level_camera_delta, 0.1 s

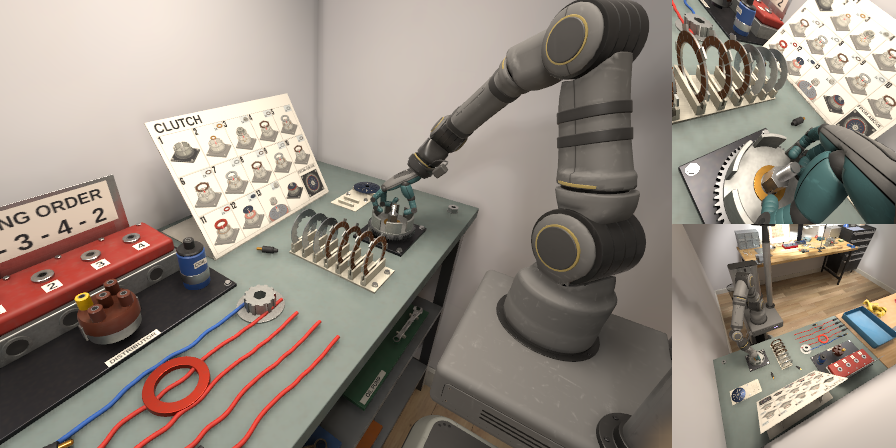R 151 397 718, 4 98 -17, -95 9 29, 32, tips 14 10 91, 12 71 91, 6 37 64. Base. Camera 452, 2 51 86, 100 -3 0

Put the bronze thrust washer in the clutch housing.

R499479500500500500499t499500500i500499500m499499498 B500500500
